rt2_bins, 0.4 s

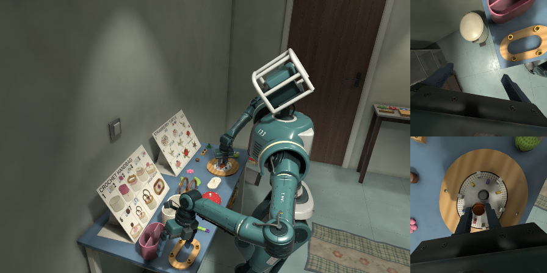R 284 -418 34, 8 -27 -96, -96 -27 0, 30. L 426 417 189, 28 13 -95, -70 -65 -30, 110. Base. Camera 256 1146 1003, 8 -89 -45, -100 -10 2

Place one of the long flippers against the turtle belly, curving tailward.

0 128 128 138 128 128 128 180 128 128 128 128 128 128 0 128 128 128
